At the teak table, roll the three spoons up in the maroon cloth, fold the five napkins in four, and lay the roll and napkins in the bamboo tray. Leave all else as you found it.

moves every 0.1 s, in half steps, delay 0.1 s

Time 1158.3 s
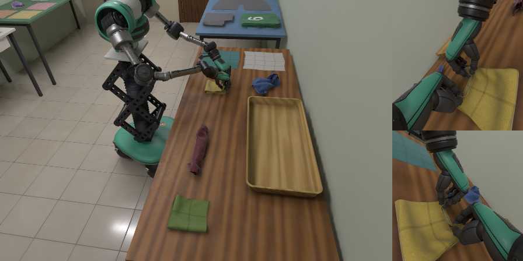C542 R533718593513599507586486550000t516544622i521558625m504557625r487554621l473556609e428667549 L536718614510599489432514572000t514458624i521446626m503447625r488453622l473451609e459669700

R504504500499500503500i500496499 L504504500t501495498i500505498m501501499r500497500l500497500
R504502500t499500500 L504502500501500502500t501500500i500501499m501499500r500494500l500495500
R506500499t499498500i500498499m500501500r500501501l500501500 L506500499504500503500t500508501i500495499m500494500r500488500l500488500
R506500499499500503500t499493502i500502500m500502501r500505501l500505500 L507500501t500505501i500498499m500497500r500492500l500493500
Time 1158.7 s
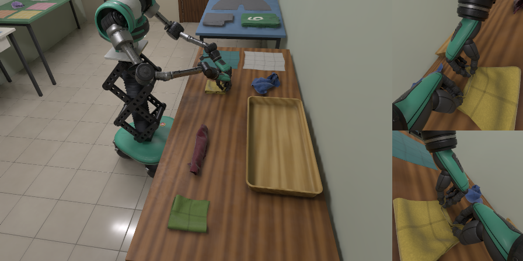C542 R534719593512599507586487550000t516543622i521557625m504557625r487554621l473556609e430667550 L537719614509599490432514572000t515458623i521446626m504446625r488451622l473449609e459669699

R508498498497500504500t499489502i500506500m500505500r500509500l499509500 L508500498503500501500t500511501i500492500m500492500r500491500l500494500
R508498498t500491502i500505501m500503501r500507500l500507500 L509500500502500504500t500503500i500497500m500498500r500497500l500497500
R507498496498500501500t500491501i500507501m500506500r500508500l500508500 L509498500t500507500i500493500m500493500r500493500l500492500
R507498496t500496500i500502500m500503500r500503500l500503500 L510498502t500501500i500499500m500498500r500498500l500496500
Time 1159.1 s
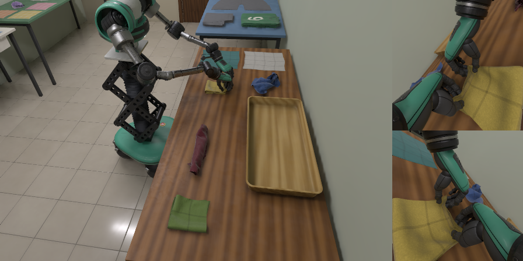C542 R535719592510599506586489550012t515534624i521561625m504561625r487561622l472563609e431666551 L538720614508599492431511572013t515467625i521439625m504440625r488440621l473440609e461667697

R510498497t500496500i500504500m500504500r500504500l500504500 L510498502t500505500i500495500m500495500r500494500l500493500
R512498496i500501500r500501500l500501500 L512496501t500502500i500498500m500498500r500498500l500498500
R512496494t500497500i500503500m500503500r500502500l500503500 L513496502t500504500i500496500m500496500r500496500l500496500
R514494493t500497500i500502500r500502500 L515494503i500498500m500498500
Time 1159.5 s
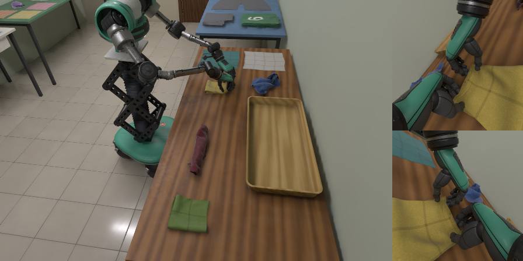C542 R537719591509599505586489550021t515529624i521565625m504565625r487566622l472568609e433666552 L540719614507599492431511572021t515471624i521435625m504435625r487435622l472433609e462666696

R513492491i500502500 L516494505t500503500i500498500m500498500r500498500l500497500
R511492492t500498500i500502500m500502500r500502500l500502500 L513492504i500498500m500498500r500498500
R509490491m500501500 L510492506
R506488490t500498500i500502500m500502500r500502500l500502500 L508490507t501502500i500498500m500498500r500498500l500498500
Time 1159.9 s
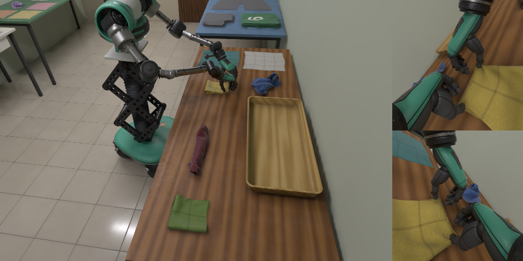C542 R540718590510599505586489550026t515526624i521567625m504567625r487568622l472570609e435665553 L543718615507599492431511572026t514473624i521433625m504433625r487432622l472430609e464665695

R502484490500502500500 L504486512502498499500
R496480488t500498500i500502500m500502500r500502500l500502500 L499478512500496500500t500502500i500498500m500498500r500498500l500498500
R494470488500504500500 L496470513499494498500m500499500
R493464486501506497500t500498500i500502500m500502500r500502500l500502500 L496462513498494496500t500502500i500498500m500498500r500498500l500498500
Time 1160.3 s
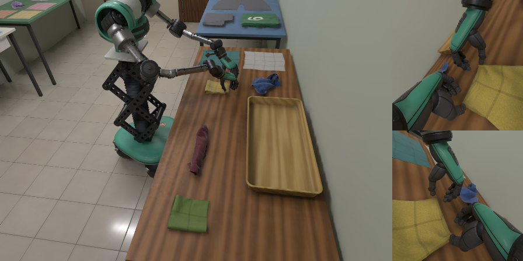C542 R540715588510599505586489549030t515524624i521569625m504569625r487570622l472572609e435664552 L544716617507599492430510571030t515475624i521431625m504431625r487430622l472428609e464664696

R492462489503508496500i500501500m500501500 L497460515498494496500m500499500
R489464488503508496500t500498500i500502500m500501500 L496462513497494499500t500502500i500498500m500498500r500498500l500498500e502496526
R493470490i500501500m500501500 L497470511497494499500i500499500r500499500
R496480493500504500500 L497478508
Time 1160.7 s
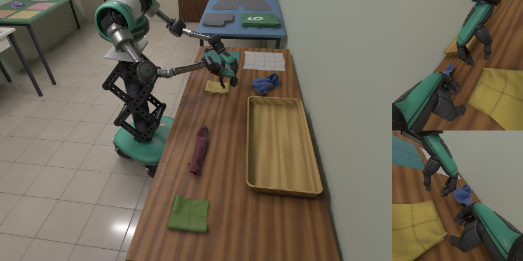C542 R539708585512599506588487545033t515523624i521571625m504571625r487572622l472574609e432663548 L544708619510599491428513568033t515477624i521429625m504429625r487428622l472426609e463665701

R499490498500502500500 Lt500501500
L499496503
hold
hold
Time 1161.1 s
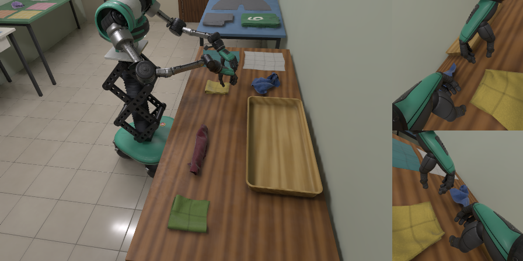C542 R538705584513599506589486543035t515522624i521572625m504572625r487572622l472574609e431662546 L543705620510599490427514567035t515478624i521428625m504428625r487428622l472426609e463664703

R495500503i500501500m500501500r500501500l500502500 L497498504t500501500i500499500r500499500l500499500
R492500506500502500500t500498500i500502500m500502500r500502500 L494498510500498500500t500502500i500498500m500499500r500498500l500498500
R487498514500504500500 L489498517500496500500
R483496520502504499500r501502500l500502500 L483500527500494500500t500502500m500498500l500498500
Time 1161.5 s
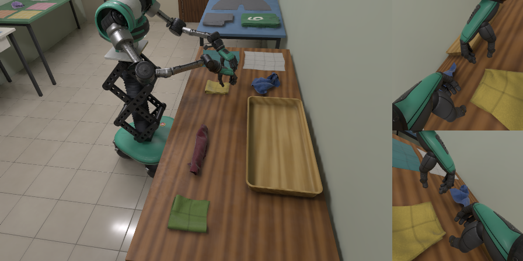C542 R537705585513599506589486542037t515521624i521573625m504573625r487573622l472575609e431663546 L543705622510599491426514566037t515479624i521427625m504427625r487426622l472424609e463665704

R476496528501506497500i500501500m500501500 L477498534499494498500i500499500r500499500
R471498531499508498500t501498500i500501500m500501500r500502500l501502500 L473498543499492498500t500502500i500499500m500498500r500499500
R466498538500510500500i500501500m500501500 L468496551499490498500i500499500r500499500l500499500
R461496543500510500500t500498500i500502500m500502500r500502500l500502500 L465496559500488500500i500498500m500498500r500498500l500498500
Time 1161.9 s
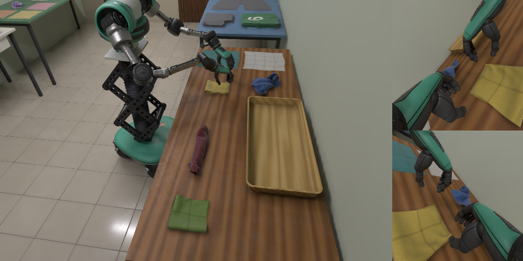C542 R533705590514599505591485538040t515519624i521574625m504574625r488575622l472577609e427665546 L538705629512599491423515562041t515481624i521426625m504425625r487425622l472423609e459667711

R459496546501512497500l500501500 L461496563500488500500
R456496550501512497500t500498500i500502500m500502500r500502500l500502500 L460496566500488500500t501502500i500498500r500498500
R454496554502514499500r500501500l500501500 L456496571499488498500m500499500
R450494555500514500500t500498500i500501500m500501500r500502500l500502500 L455496573499486498500i500499500m500499500r500498500l500499500
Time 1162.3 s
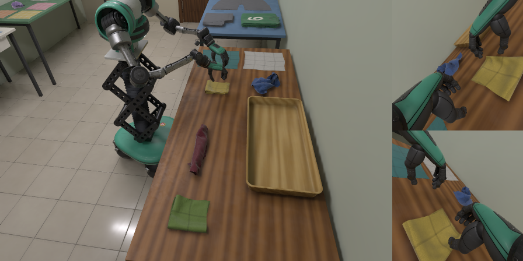C542 R524704600516599505594484530044t515518624i521576625m504577625r488577622l473579609e422669547 L530704642513599491418516555044t515482624i521424625m504424625r487423622l472421609e451670723

R448496556499514498500i500501500r500501500l500501500e478522518 L452498577500486500500t500501500m500499500r500499500
R449496558501514497500t500498500i500502500m500502500r500502500l500502500 L452496577500486500500t500502500i500498500m500498500r500498500l500498500
R449496558501514497500r500501500l500501500 L453496579500486500500r500499500
R449496558500514500500t500498500r500502500l500501500 L453498579499486498500t500502500m500498500r500498500l500498500
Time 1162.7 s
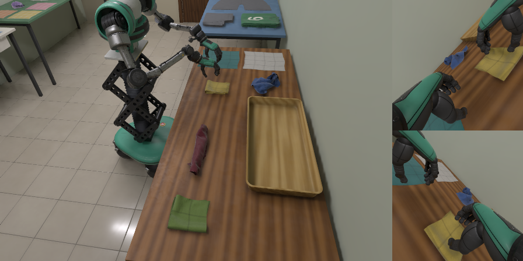C542 R514703611518598503596482520047t515516624i521578625m504578625r488579622l472581609e418674551 L521703657516598492413518547047t515484624i521422625m504422625r487421622l472420609e440669737

R449494558499514498500i500501500r500501500l500501500 L453498579499484498500r500499500
R451496557499514498500i500502500m500501500r500502500l500502500 L452498577500486500500t500502500i500498500m500499500r500498500l500498500
R452496555501514497500t500499500r500501500 L455496573500486500500m500499500r500499500
R454496551502512499500t500498500m500502500r500502500 L457496570500486500500t500502500m500498500r500498500e456440559
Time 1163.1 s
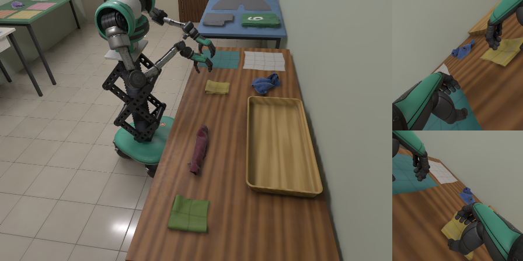C542 R504702622519598501598481510050t515514624i521580625m504579625r488580622l472582609e414679559 L511703673517598493409519538050t515486624i521421625m504421625r487420622l472418609e428662750

R457496547500512500500i500501500r500501500l500501500 L461496563500488500500r500499500
R460496544500510500500t500498500i500501500m500502500r500502500l500502500 L463496560502490499500t500502500i500498500r500498500l500498500
R465496541499510498500r500501500l500501500 L467498553502490499500t500501500m500499500
R468498537499508498500t500498500i500502500m500502500r500502500l500501500 L470498547499490498500t500502500m500498500
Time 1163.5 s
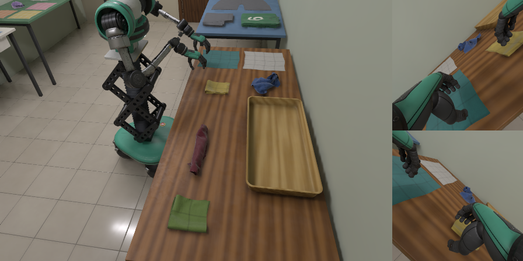C542 R496702631520598501598480502053t515512624i521581625m504581625r488582622l472584609e410683566 L503702685519598494407520530054t515488624i521419625m504419625r487418622l472416609e420650761

R473498530500508500500r500501500 L476498540500492500500t500501500
R478498523500506500500i500502500r500502500l500502500e498504517 L479498533500494500500t500502500i500499500r500498500l501499500
R486498516500504500500m500501500r500501500 L486498521
R492500511500502500500 L491500514500498500500r500499500
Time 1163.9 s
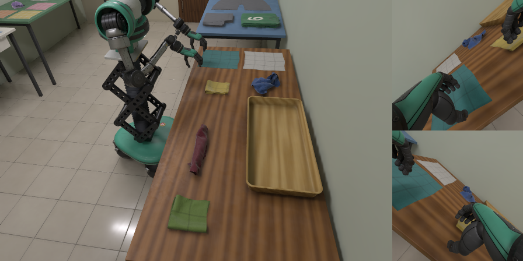C542 R490701637521598499598479497056t515511624i521583625m504583625r487583622l472586609e409685572 L498701693520598494405521525057t515489624i521418625m504417625r487417622l472415609e416638767

L497500506
R498500501
hold
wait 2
B500503500
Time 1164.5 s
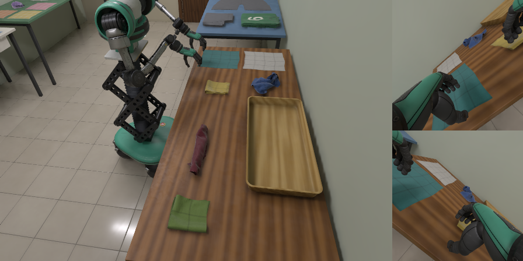C542 R490701638521598499598479497057t515511624i521583625m504583625r487584622l472586609e409685573 L498701694520598494405521524058t515490624i521417625m504417625r487416622l473414609e415635768

B501511500
B502522500
B503534500
B503543500
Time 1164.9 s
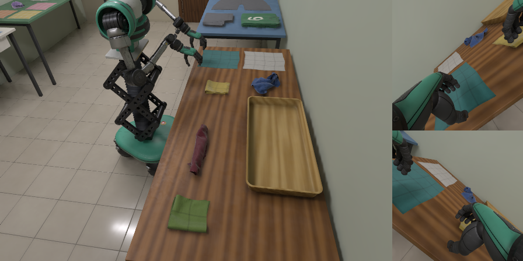C542 R491701643521598500598479497057t515511624i521583625m504583625r487584622l472586609e410685577 L499701699520598495405521524058t515490624i521417625m504417625r487416622l473414609e416635772

B504550501
B504553501
B504554501
B504550500
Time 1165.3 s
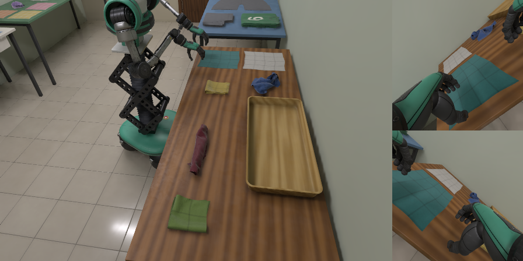C542 R495701664521598499598479497057t515511624i521583625m504583625r487584622l472586609e414685595 L503702720520598495405521524058t515490624i521417625m504417625r487416622l473414609e419635790

B503544500
B503536500
B502526500
B501513500
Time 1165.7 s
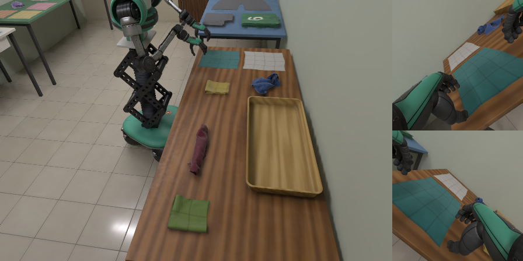C542 R499701680521598499598479497057t515511624i521583625m504583625r487584622l472586609e418685613 L507702736520598494405521524058t515490624i521417625m504417625r487416622l473414609e423635808

hold
hold
hold
hold
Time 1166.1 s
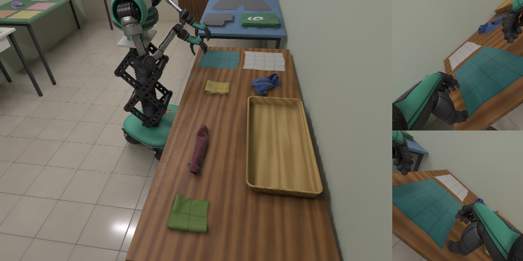C542 R499701681521598499598479497057t515511624i521583625m504583625r487584622l472586609e418685616 L507701737520598495405521524058t515490624i521417625m504417625r487416622l473414609e424635811

hold
R498506501 L499506503i500499500m500499500l500499500
R493512499 L496512500t500501500r500499500
R488522499 L492520502
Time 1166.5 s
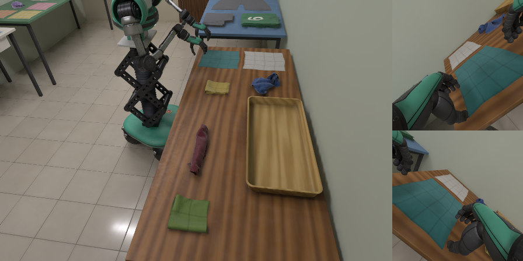C542 R499702682521598499598479497057t515511624i521583625m504583625r487584622l472586609e418685616 L507702738520598494405521524058t515490624i521417625m504417625r487416622l473414609e424635811

R486528503t500499500 L489528506i499499500m500499500l500499500
R484536504 L486538507t500501500
R482542505 L486542507t500501500i500498500m500498500r500499500
R481544503 L488542506
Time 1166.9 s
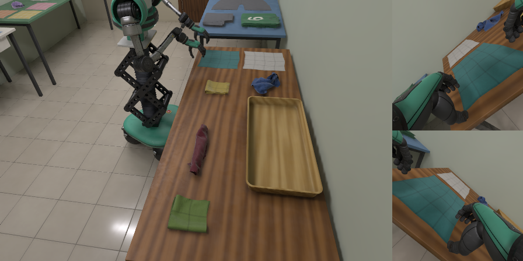C542 R496708682521598499598479497058t515510624i521583625m504583625r487584622l472586609e415686615 L505709739520598495405521524060t515491624i521416625m504416625r487415622l473412609e421639810

R483542502 L489540506t500501500r500499500l500499500
R485536501 L491536505
R491530500 L493532504
R496524500 L496524502
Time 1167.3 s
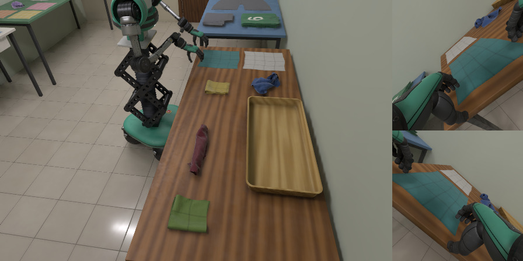C542 R493716683521598499598479497058t515510624i521583625m504583625r487584622l472586609e411686614 L503716740520598495405521524062t515491624i521415625m504414625r487414622l472411609e417644808

R498520501 L498520501
R500518500 L500516500
R500516500 L500516500
R500514500e505498497 L500514500
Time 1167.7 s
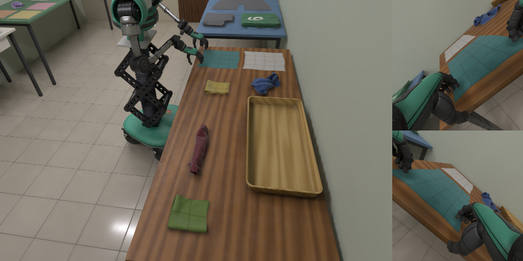C542 R493721683521598499598479497058t515510624i521583625m504583625r487584622l472586609e410686614 L502721740520598495405521524062t515492624i521415625m504414625r487414622l472411609e415647807

R500514500 L500514500
R502512499 L500512500
R500510500 L500510500
R500506500 L500506500
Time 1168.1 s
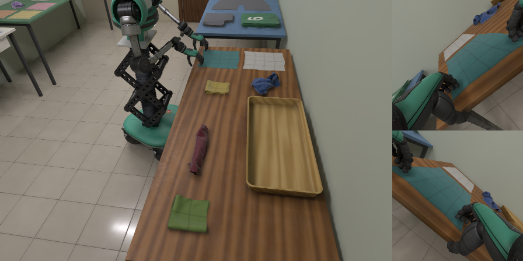C542 R493723683521598499598479497058t515510624i521583625m504583625r487584622l472586609e410686613 L502723740520598495405521524062t515492624i521415625m504414625r487414622l472411609e414649806

R498504501 L500504500
hold
hold
hold
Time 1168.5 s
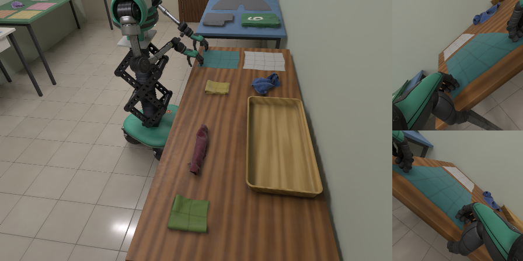C542 R493724683521598499598479497058t515510624i521583625m504583625r487584622l472586609e410686613 L502724740520598495405521524062t515492624i521415625m504414625r487414622l472411609e414650805

R499500494499500498500t500501500i500499500m500499500r500499500l500499500 L497502495t500499500i500501500m500502500r500501500l500501500
R496500488498500496500t500503500i500498500m500498500r500498500l500498500 L494502488499500498500t500497500i500503500m500503500r500502500
R493500483500500496500t501506500i500497500m500499500r500494500l500494500 L491502482498500496500t500496500m501501500r500506500l500506500e491514491
R492500484t500502500m500498500r500498500l500499500 L491502482500500496500t501490500i500505500m501503500l500506500
R492500484500500496500t500504500i500498500r500495500l500495500 L493502483500500496500t500499500i500501500m501500500r500502500l500503500
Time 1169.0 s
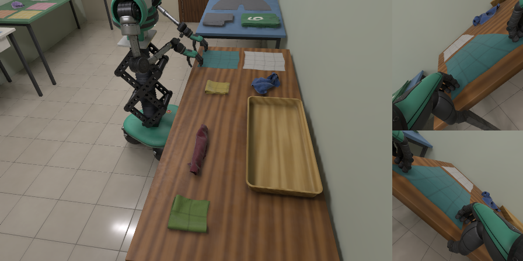C542 R492724681523597499597477497054t515513624i521581625m504582625r488582622l472583609e409686611 L502724738522597494406523524059t515489624i521417625m504415625r487417622l473414610e412652804

R493500483500500496500t501509499i500495499m500496499r500496500l500496500 L493500483t500494500i500504500m500503500r500504500l500503500
R493502483500500496500t500500501i500499500m501500500r500498500l500498500 L492500484498500496500t500501500i500502500r501500500l500500499
R493500483t500506500i500496500m500497500r500496500l500496500 L492500484t500498500m500501500r500503500l500503500
R493500486500500496500t500511499i500493500m500496500r500496500l500496500 L493502483498500496500t500491499i500505500m500503500r500503500l500503500
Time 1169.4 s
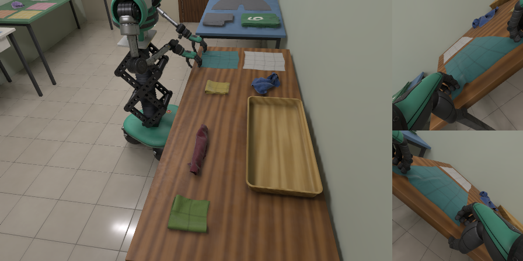C542 R491724677525597499597475497044t516519624i521577625m504579625r488577622l472579609e406685608 L500724735525597494406525524050t515484624i521420625m504417625r487421622l473419610e410655802

R493500486t501517497i500491499m500494499 L493500483t499500500i500502500m500504500r500501500l500501500
Rt500496500i500501500m500499500r500503500l500503500 L497500490499500498500t500494499i500504500m500502500r500503500l500503500
Rt499491500i500504500r500504500 L498502496t500505500i499500500m500503500r500498500l500498500
R504500498t498489501i500506501 Lt500503500i500499500
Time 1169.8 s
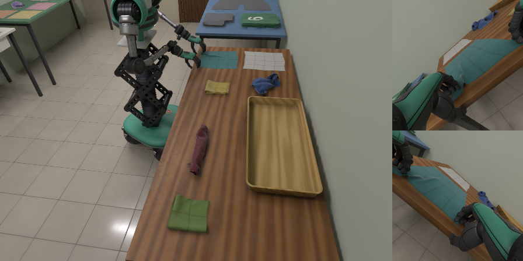C542 R489724675527596499596473497033t516525624i521572625m504575624r488574622l472576610e404684605 L499724732526596493407527523045t515481624i521423625m504420625r487423622l473421609e408657800

Rt499495500i500502500 Li500499500r500498500
Rt500499500
Rt500501500 Lm500502501
Rt500501500
hold
R500498500 L500502500m500502500
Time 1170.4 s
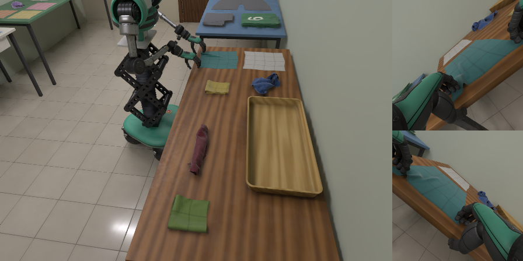C542 R489724675527596499596473497045t515516624i521576625m504577625r488577622l472579610e404684605 L499724732527596493407528523047t515484624i521422625m504422626r487422622l473420609e408657800

R500496500
R500494500 Lm500502500
Rt500499500i500502500m500502500r500502500l500502500
R502496504
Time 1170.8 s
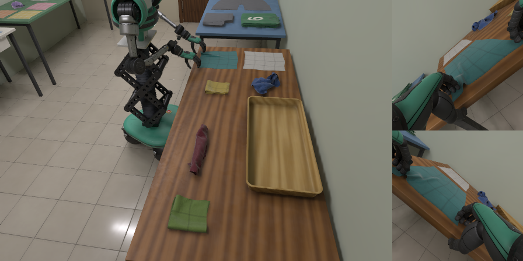C542 R489723675527596499596473497045t515516624i521576625m504577625r488577622l472579610e404684605 L499724732527596493407528523047t515484624i521422625m504422626r487422622l473420609e408657800

R505498509t500498500i500503500m500502500r500503500l500502500
R509498518499500503500t500497500i500503500m500502500l500502500
R511500521500500504500r500502500
R513500520500500504500t500496500i500503500m500503500r500503500l500503500
